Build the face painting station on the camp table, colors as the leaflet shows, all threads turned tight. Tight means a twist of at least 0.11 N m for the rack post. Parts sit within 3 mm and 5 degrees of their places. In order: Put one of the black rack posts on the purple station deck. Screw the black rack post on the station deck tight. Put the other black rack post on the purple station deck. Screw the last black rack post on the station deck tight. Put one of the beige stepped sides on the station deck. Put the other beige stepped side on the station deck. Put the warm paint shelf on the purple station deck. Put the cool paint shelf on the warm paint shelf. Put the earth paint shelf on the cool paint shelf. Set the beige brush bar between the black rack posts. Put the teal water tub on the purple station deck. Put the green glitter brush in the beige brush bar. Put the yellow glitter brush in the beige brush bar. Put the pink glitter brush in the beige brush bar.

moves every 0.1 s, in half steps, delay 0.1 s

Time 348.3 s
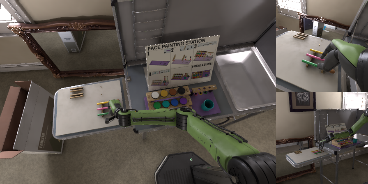C566 R454718319457590495481497598011t515529624i515565625m506544574r490540566e554671294

R500540500495500499500
R500536500
R500530500497498499500
R500520500499498498500
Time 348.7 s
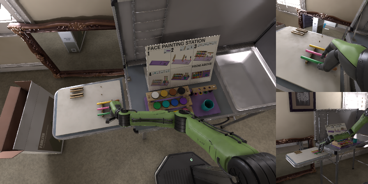C566 R454726318458591492482500598012t515528624i515566625m506544574r490540566e553672291

R501512502
hold
hold
hold
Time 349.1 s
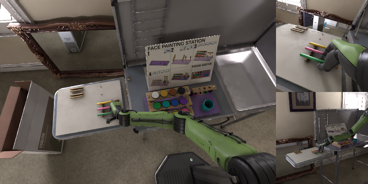C566 R454729319459591491481501598012t515528624i515566625m506544574r490540566e552673290

Rt500504500i500495500
hold
Ri501495500
Rt500503500i501495500
Rt500503500i501495500
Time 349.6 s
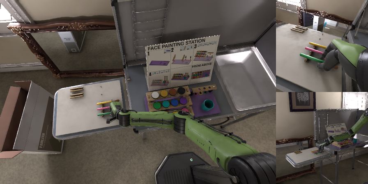C566 R454729319459591491481501598006t515531624i515561625m506543574r490540566e552673290

Ri500495500
Rt500499500i500495500
Rt500502500i500496499
Rt501509497i502491496m500500498r500500498
